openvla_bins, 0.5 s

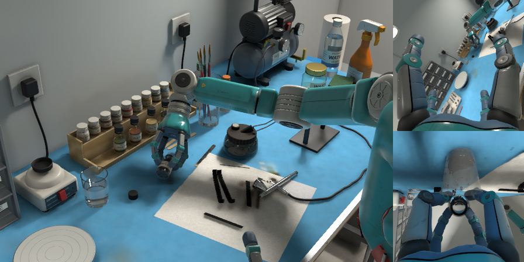R -74 81 1225, -20 93 -31, 59 -13 -80, 29, tips 0 -21 122, 22 0 122, 0 22 122, -22 0 122. L 54 192 612, -22 -48 85, 97 -1 24, 126, tips 0 73 123, 73 0 123, 0 -73 123, -73 0 123. Camera 787, 2 -84 -55

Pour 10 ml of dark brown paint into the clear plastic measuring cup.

129 128 127 120 127 130 30 128 128 128 128 128 128 128 128 128 128 128 128 128 128 128 128 128 128 255 128 128 128 128 128 128 128 128 128 128 128 128
